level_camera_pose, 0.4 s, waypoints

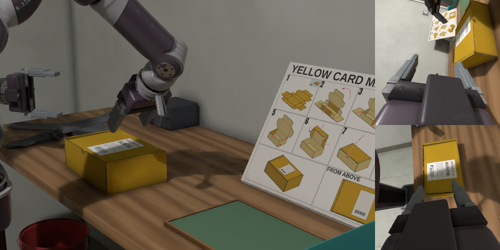R -130 318 1220, -42 71 57, 80 -1 61, 71. L -336 299 1421, 95 0 -31, 0 100 0, 94. Base. Camera 475, 0 26 97, 100 1 0
R467579555458571557580499561071 L416575605595500469500600500094 B500500500

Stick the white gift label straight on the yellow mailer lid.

R482571542457571556579499561094
